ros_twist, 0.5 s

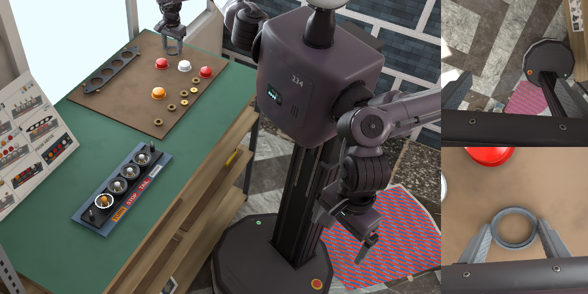R -21 -782 23, 0 0 -100, 41 -91 0, 61. L 340 381 409, 0 0 -100, 0 -100 0, 110. Base. Camera 889 632 1247, -44 -51 -74, -79 61 5

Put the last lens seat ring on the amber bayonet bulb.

right_twist: {linear: {x: 0.028, y: 0.026, z: 0.094}, angular: {x: 0.00, y: 0.00, z: 0.00}}
right_gripper: {position: 0.055}
left_twist: {linear: {x: 0.000, y: 0.000, z: 0.000}, angular: {x: 0.00, y: 0.00, z: 0.00}}
left_gripper: {position: 0.110}
cmd_vel: {linear: {x: 0.000, y: 0.000}, angular: {z: 0.000}}
